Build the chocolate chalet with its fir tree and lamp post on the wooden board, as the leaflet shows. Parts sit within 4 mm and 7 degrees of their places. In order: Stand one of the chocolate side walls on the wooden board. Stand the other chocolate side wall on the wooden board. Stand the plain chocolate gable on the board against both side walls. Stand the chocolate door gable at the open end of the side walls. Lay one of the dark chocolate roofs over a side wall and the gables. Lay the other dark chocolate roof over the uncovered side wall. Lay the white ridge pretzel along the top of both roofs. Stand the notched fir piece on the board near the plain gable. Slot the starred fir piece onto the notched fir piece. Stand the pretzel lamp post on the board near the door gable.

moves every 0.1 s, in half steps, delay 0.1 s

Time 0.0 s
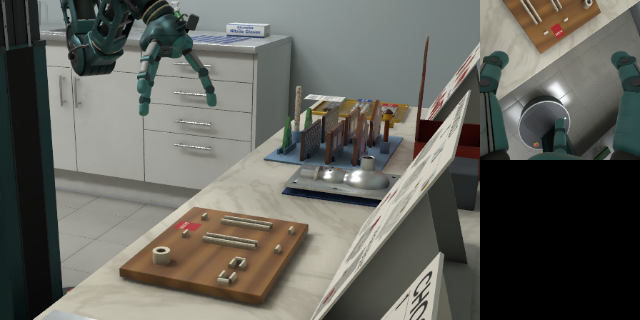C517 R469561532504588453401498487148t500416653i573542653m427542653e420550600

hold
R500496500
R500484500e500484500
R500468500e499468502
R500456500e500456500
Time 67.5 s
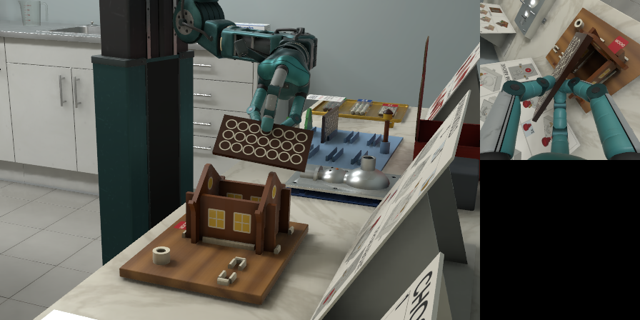C517 R511567491472565429512575565000t500484652i504502649m496502650e482530588

R459544471491512491500
R476534485494508494500
R489520494
hold
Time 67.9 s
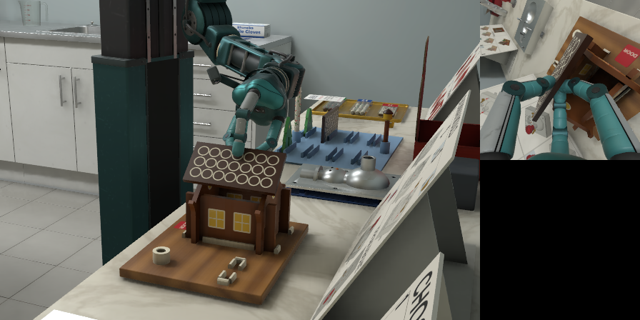C517 R503575485470562428521578559000t500484652i504502649m496502650e485530586

hold
hold
R500510500501500498500
R501520498
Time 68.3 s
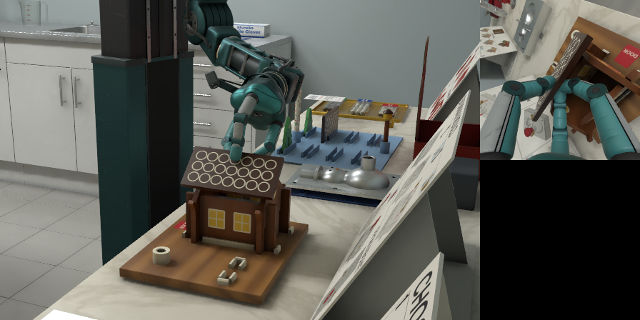C517 R503576485471563428521578559000t500484652i504502649m496502650e485530586

R501520498
R501516498
R500514500
R499512502
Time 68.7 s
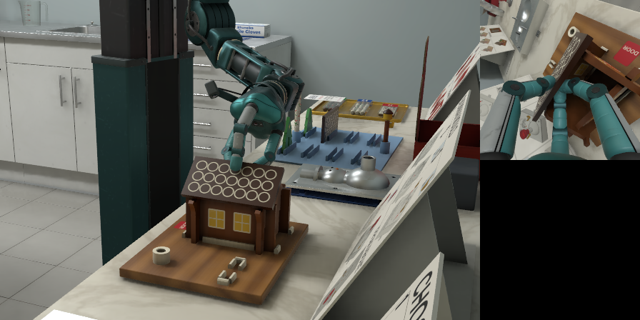C517 R503580485471563428522578559000t500484652i504502649m496502650e486530584

hold
R500502500
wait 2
Rt500524486i477487481m525486478
Rt500509496i492495495m509495494
Rt500499500i501500500m499500500
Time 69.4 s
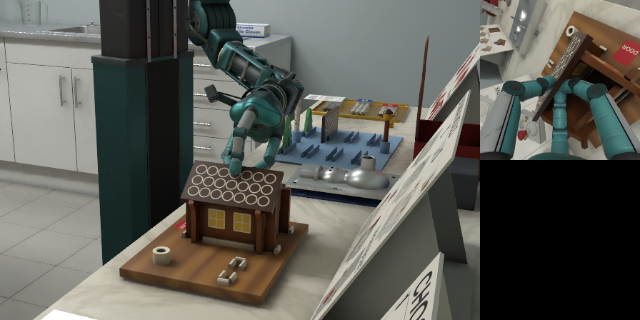C517 R503581485471563428522578559000t500484652i504502649m496502650e487530584

Rt500499500i501501500
Rt500499500i502501500m498501500
Rt500499499i502501499m499501499
hold
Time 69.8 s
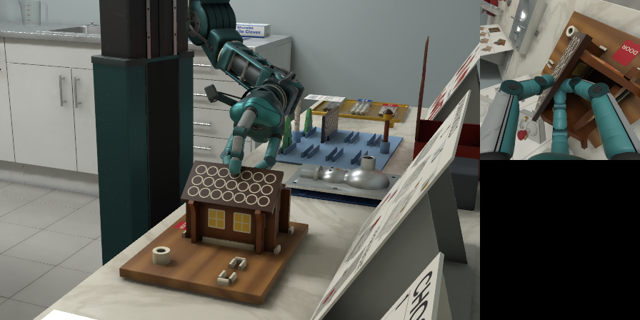C517 R503581485471563428522578559007t500480652i507504649m493504651e487530584

Rt500499499
R501498503t500498500i502501501m498501500
R506486515t500495500i508505502m490506501
R513476530t500497501i510505503m489506502
R524474547506496501500t500500501
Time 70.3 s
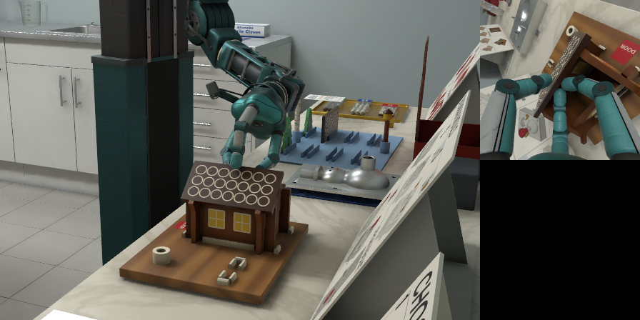C517 R504579488471563428521578559021t500476652i514508650m485508651e485530586

R534476559510490503500t500499500i507504502m494503501
R547484573514486508500m496502500
R558494586518482510500
R562502591519480508500
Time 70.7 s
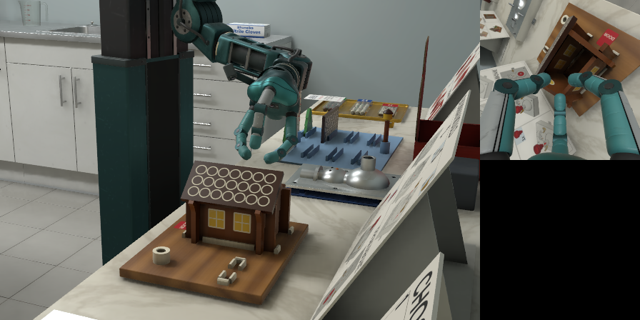C517 R514575503475568431512573568031t500476652i520512652m480512652e477529588

R562506592519480506500
R557508597520478504500
R551508598520478504500
R548508601520476504500
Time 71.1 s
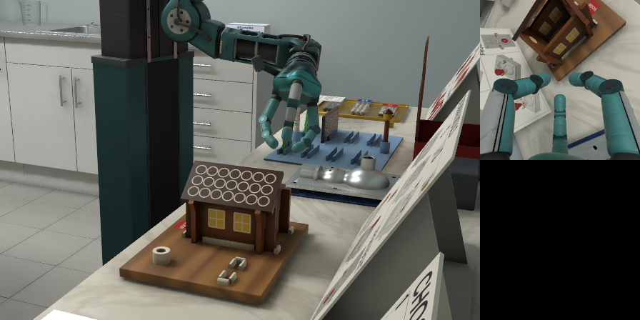C517 R527577524482576438498563578031t500475652i521512652m479512652e473529583

R545506602520476502500
R542506602520476502500
R541506604521476502500
R539506605521476502500
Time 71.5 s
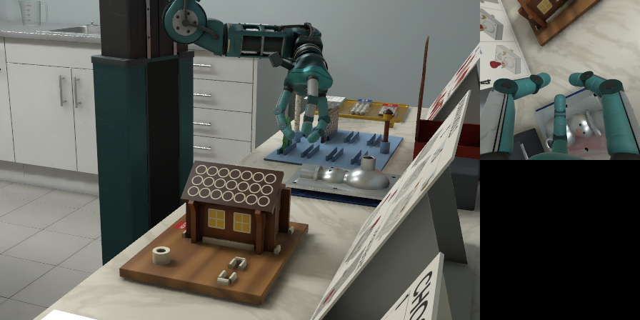C517 R536578546492584446482552583031t500475652i521512652m479512652e474529577

R535506608522476501500
R534506609522474501500
R532504608521474500500
R531504607521474500500
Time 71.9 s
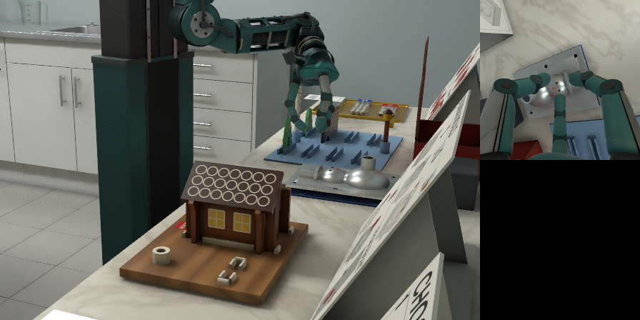C517 R544579569501591457466540585031t500475652i521512652m479512652e480530575

R531504607520476502500
R530504609520476502500
R529502611521476500500
R527502610521474500500
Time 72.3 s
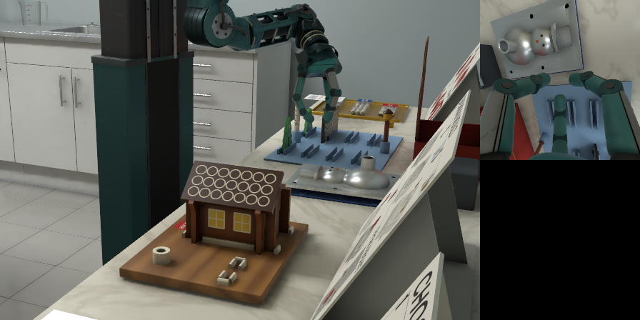C517 R551580592507595471450529582031t500475652i521512652m479512652e488531580

R527502610521474500500
R525502609521474500500
R523502608521474500500
R523502608520474502500
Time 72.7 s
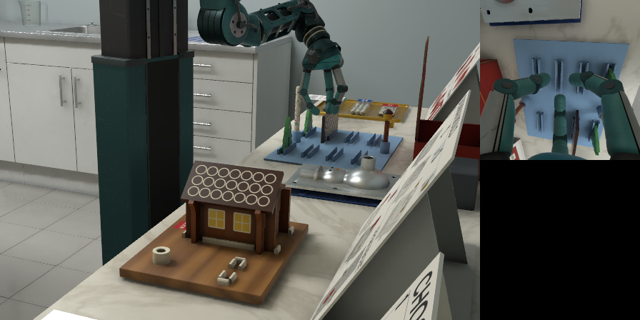C517 R556581616511598486435518574031t500475652i521512652m479512652e495530587

R522502610521474500500
R522504610521474500500
R521506609521472500500
R520506606523470499500
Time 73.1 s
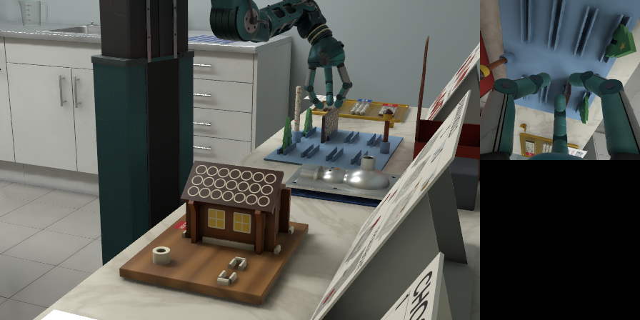C517 R561582640512599502422508561031t500475652i521512652m479512652e501528596

R517510600523470499500
R512514586522472501500
R510516567521474500500
R505514541514482499500
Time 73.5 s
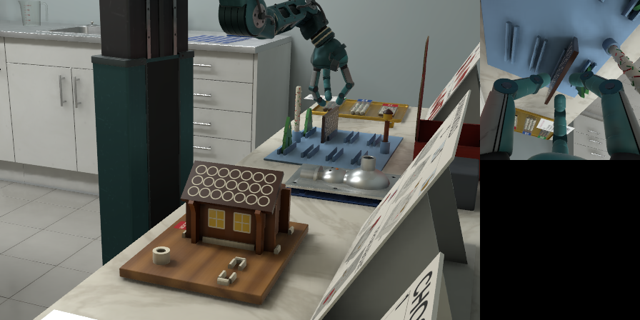C517 R564584659510598520410500544031t500475652i521512652m479512652e504527602

R502510522510488499500
R501506507
R500504500503498499500
hold
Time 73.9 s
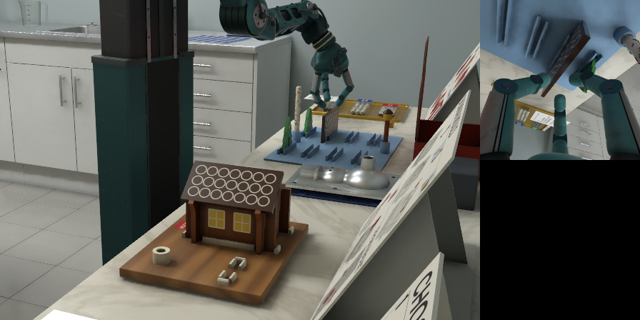C517 R565586662509597524408499539031t500475652i521512652m479512652e504527601

hold
R502512501
R501526503498500499500
R500534504
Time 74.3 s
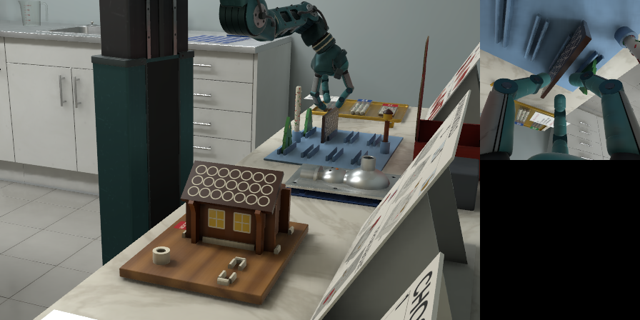C517 R565589662510597524408499539031t500475652i521512652m479512652e505526602

R499534506t500502500i498499500m502499500
R501530503t500504500i496498500m504498500
R502522501t500504500
R500512500t500504500i496498500m504498500
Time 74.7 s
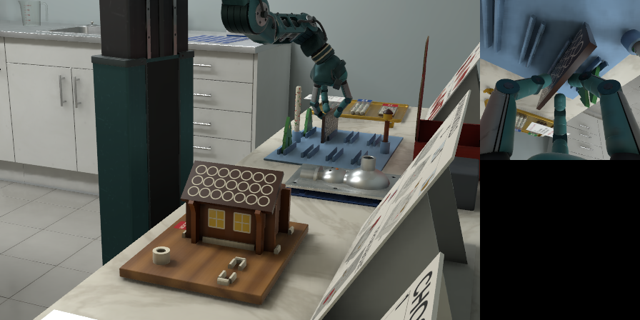C517 R565595663510597524408500539025t500479652i518510652m482510652e506526604

Rt500504500i496498500m504498500
Rt500504500i496498500m504498500
R500500500t500504500i496497500m504498500
Rt500504500i496497500m504498500
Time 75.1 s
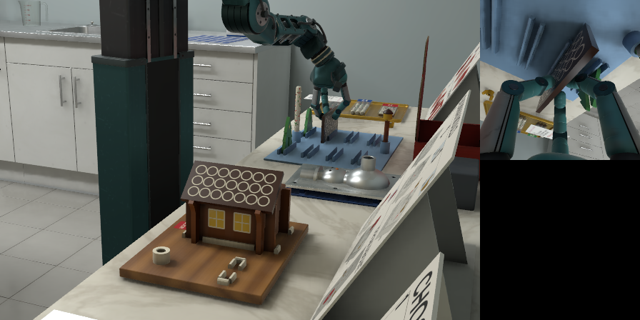C517 R565596663510597524408500539015t500484652i513508653m486508652e506526604

Rt500505500i496497500m504498500
Rt500499500i499500500m505497500
Rm505497500
Rm506497499
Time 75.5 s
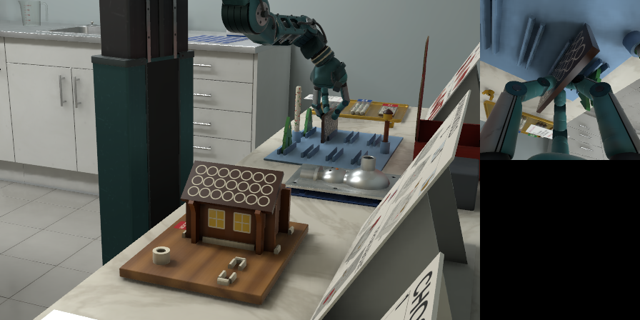C517 R565596663510597524408500539011t500483653i512507653m490506653e506526604

R500496500m506496499
R500480500t500507497i492495496m509495495
R500464500t500519490i478487485m522487483
R500458500t500530482i468482472m531482470
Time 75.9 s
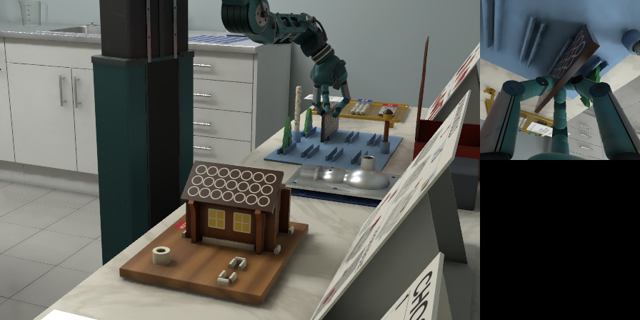C517 R565592663510597524408500539003t500484652i507504650m494503652e505526603

R500464500t500531479i468482470m533481467
R500478500m532481468
Rt500530480
hold
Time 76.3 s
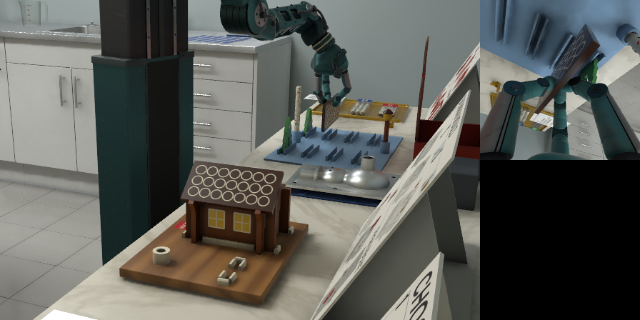C517 R565587663510597524408500539001t500485652i506503650m495503651e505526603

hold
R500488484503506504500
R498476462506514506500
R496468432507520508500
R492466409508524511500
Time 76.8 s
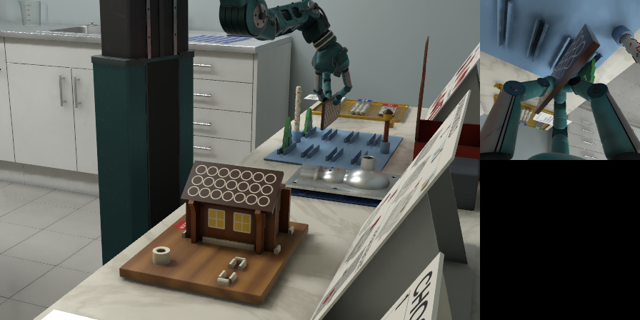C517 R565584658509596526411496545001t500485652i506503650m495503651e503528597

R490468397509526514500
R487472393509526512500
R485476392508524511500
R484478391506522510500
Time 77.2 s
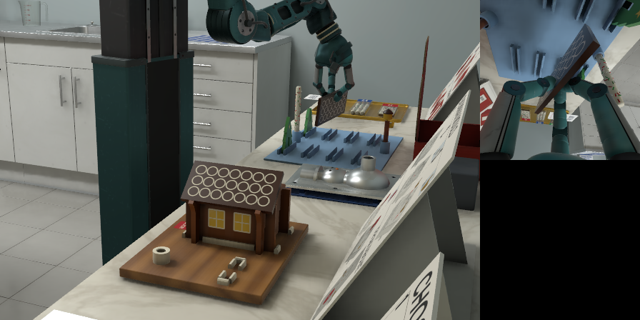C517 R562577636506595531422485560001t500485652i506503650m495503651e494530584

R483478393504522509500
R481480392504524509500m531481469
R479482391504524509500
R477484392504522509500
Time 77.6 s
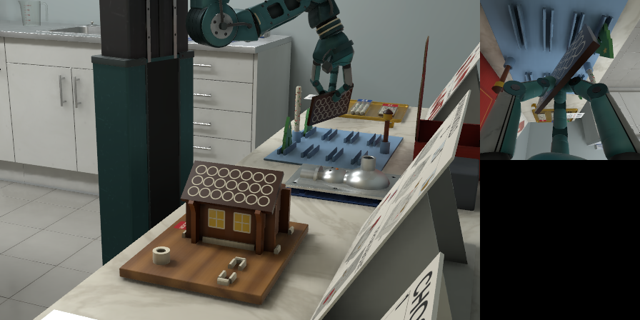C517 R557572613505594535434477572001t500485652i506503650m495503651e484530578

R476486394504522509500
R474488393505524507500
R474488393505524507500
R471488393503524506500
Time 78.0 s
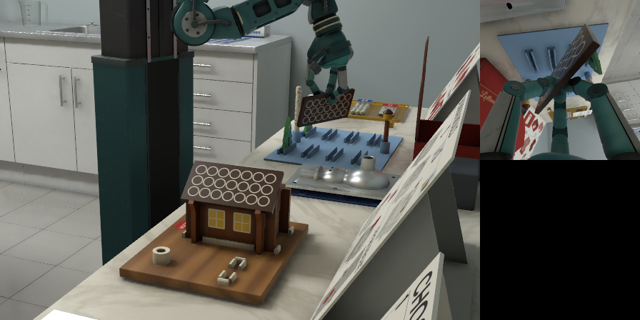C517 R552569590506592539449470581001t500485652i506503650m495503651e475529581

R468490394503524506500
R466494395503524506500
R462496393502524505500
R462494393503526504500
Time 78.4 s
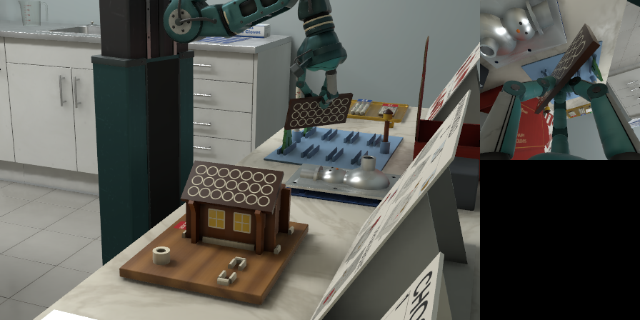C517 R544567568509591541465464587001t500485652i506503650m495503651e477529588

R459496394503526504500m531481470
R456496397503524504500
R454498396503524504500
R453498397503524504500
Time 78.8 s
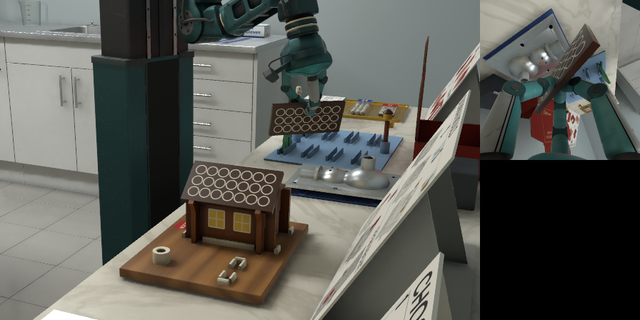C517 R535566546516590542483461590001t500485652i506503650m495503651e485530586

R451498396503524504500
R449498397504524502500
R448500399504524502500
R448502399504526502500t500530480m531481471
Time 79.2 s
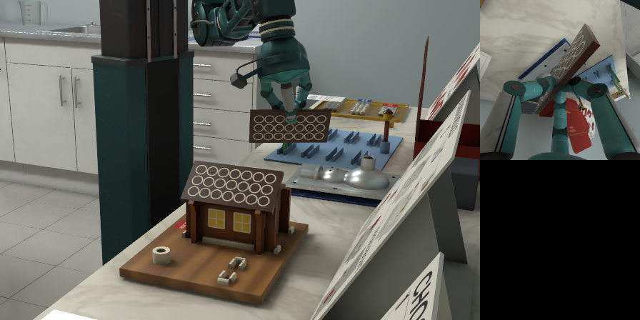C517 R524566525523588541499458591001t500485652i506503650m495503651e491530574

R447502401504526500500m531481471
R446504403504528500500m531481471
R450510412504528500500m530481471
R457514424504526500500m530481471
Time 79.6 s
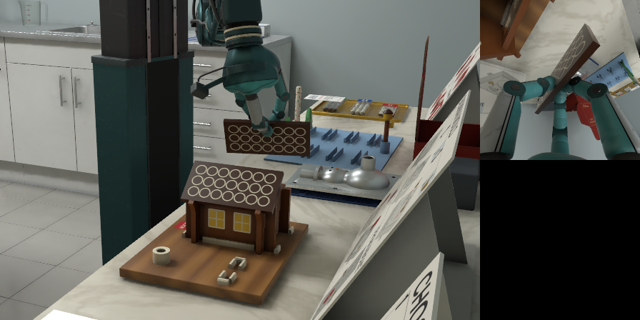C517 R512567504531586540517454587001t500485652i506503650m495503651e491528558

R470514450504522500500m530481471
R483512473502516501500m530481471
R494506490m530481471
Rm530481471
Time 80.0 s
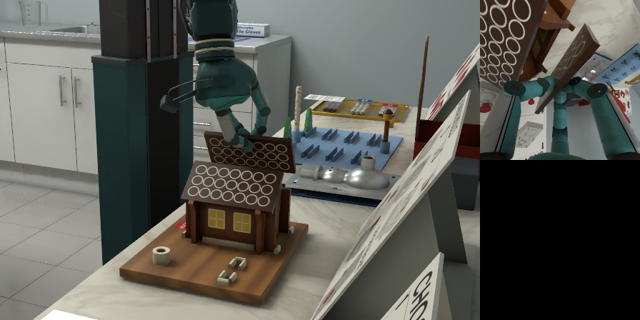C517 R506570495537585538529451582001t500485652i506503650m495503651e490526553

Rm530481471
R500500500m530481471
R500502500m530481471
R499510497503500499500m530481471
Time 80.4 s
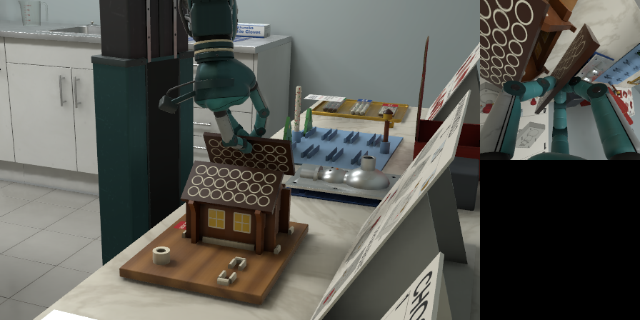C517 R506570495537585537529452583001t500485652i506503650m495503651e490526553

R499518497t500531479m530481471
R499520497m530481471
R501518498m530481471
R500514500m530481471
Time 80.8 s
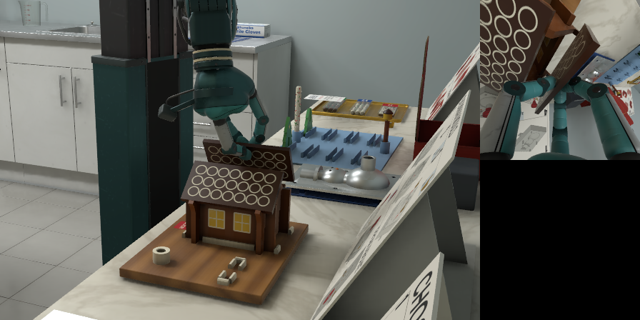C517 R506574494537585538529450582001t500485652i506503650m495503651e490526552

R500512500m530481471
R500508500m530481471
Rm530481471
Rm530481471
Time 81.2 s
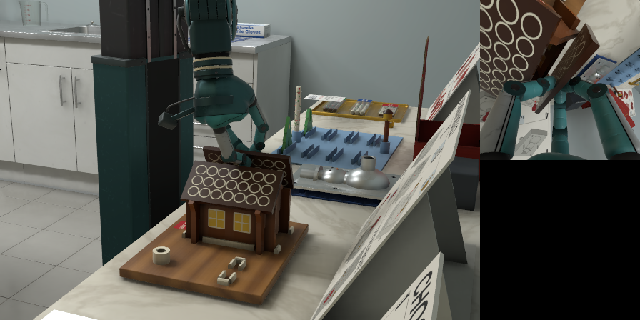C517 R506576494537585538529450582001t500485652i506503650m495503651e490526552

Rm530481471
Rt500524485i476486480m524484480
Rt500509496i491495495m509494495
Rt500499500i501500500m499500500
R499498502t500499500
R501498503t500499499i501501499m499501499
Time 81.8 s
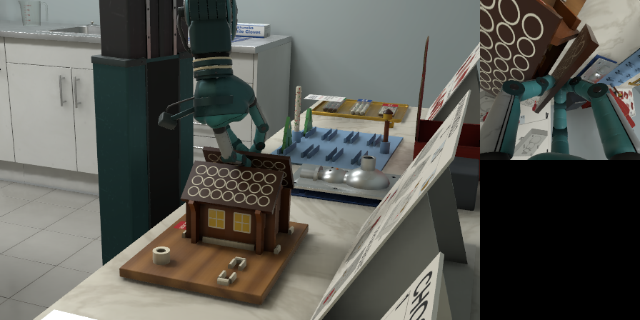C517 R506576494537585538529451582006t500482653i507504650m493504652e490526552

R501496503t500499499i501501499m498501499
R500496500t500497499i505503500m495503499
R498496495t500496500i507504502m492505501
R497496489
